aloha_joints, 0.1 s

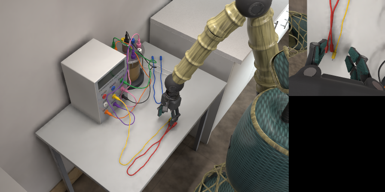R joints 160 -5 14 136 9 -21 121, 507 -96 63, 3 7 -100, 91 -42 0, 66. Torso joints 460. Base. Camera 357 805 1283, 19 -62 -76, -95 -31 2
[2.787, -0.086, 0.237, 2.370, 0.150, -0.362, 2.119, 0.59, 0.460, 0.000, 0.000, 0.000]

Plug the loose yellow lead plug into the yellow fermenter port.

[2.771, -0.090, 0.237, 2.371, 0.151, -0.344, 2.114, 0.59, 0.460, 0.000, 0.000, 0.000]
